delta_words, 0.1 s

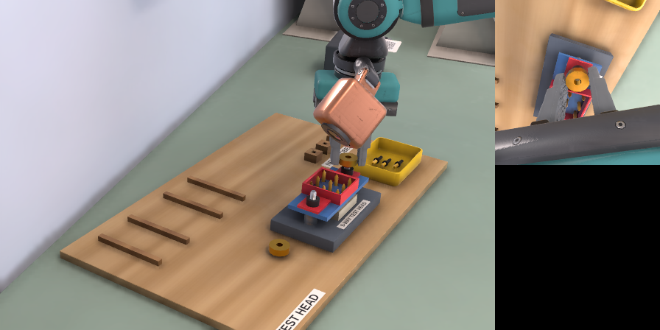R 167 486 975, 1 100 0, 100 -1 -1, 27. Camera 575, 2 46 89, 100 -5 0

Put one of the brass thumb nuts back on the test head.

R down 2 cw 38 close 27
